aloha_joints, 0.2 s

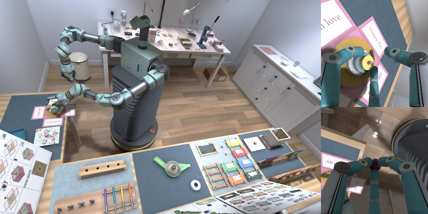R joints 90 63 -87 116 129 -113 -44, 429 -324 109, 0 0 -100, -71 70 0, 14, tips 0 -13 147, 14 8 146, -14 8 146. L joints 73 -5 -90 70 44 -56 -106, 643 -220 56, 66 -47 -58, 48 -34 81, 44, tips 0 30 147, 25 -16 146, -26 -16 147. Torso joints 307. Base. Camera 872 694 987, -62 -31 -72, -61 77 19
[1.271, -0.089, -1.563, 1.216, 0.766, -0.984, -1.850, 0.31, 0.000, 0.030, 0.147, 0.025, -0.016, 0.146, -0.026, -0.016, 0.147, 1.577, 1.091, -1.521, 2.026, 2.244, -1.980, -0.775, 0.10, 0.000, -0.013, 0.147, 0.014, 0.008, 0.146, -0.014, 0.008, 0.146, 0.307, 0.000, 0.000, 0.000]

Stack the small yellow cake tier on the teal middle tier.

[1.272, -0.090, -1.563, 1.215, 0.766, -0.983, -1.851, 0.31, 0.000, 0.030, 0.147, 0.025, -0.015, 0.147, -0.026, -0.015, 0.147, 1.577, 1.091, -1.521, 2.026, 2.244, -1.980, -0.775, 0.00, 0.000, -0.004, 0.143, 0.003, 0.003, 0.140, -0.003, 0.002, 0.141, 0.307, 0.000, 0.000, 0.000]
